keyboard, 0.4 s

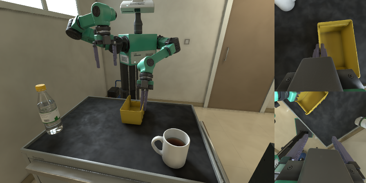R -157 131 650, 0 100 0, -83 0 -55, 80. L 25 330 543, -11 87 -49, -98 -1 21, 3. Camera 383, -1 40 92, 100 1 0

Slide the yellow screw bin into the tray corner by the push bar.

L> r8 x3
